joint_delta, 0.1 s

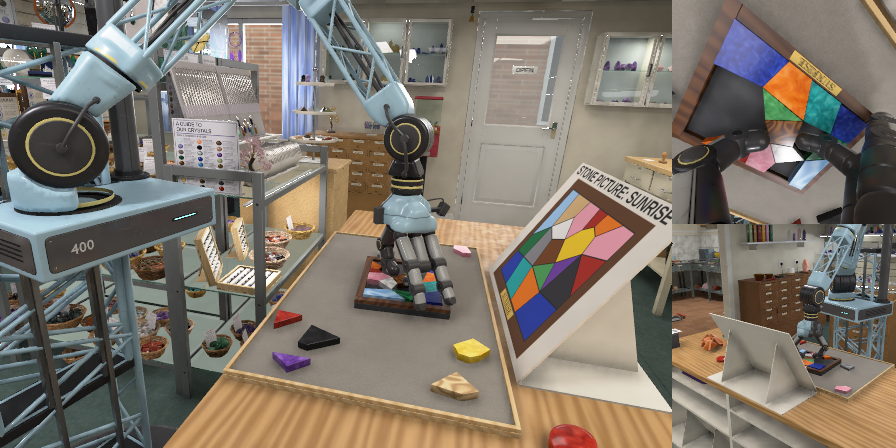R joints -60 39 -33 113 31 36 48, 568 327 34, 4 -3 -100, 77 -64 5, 31, tips 0 -30 158, 30 115 166, 0 25 160, -30 113 165. Torso joints 527. Camera 797 -408 383, -44 85 -30, 88 47 4

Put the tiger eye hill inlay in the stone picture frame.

R500500500500500500500501t500499500i500502499r500500500
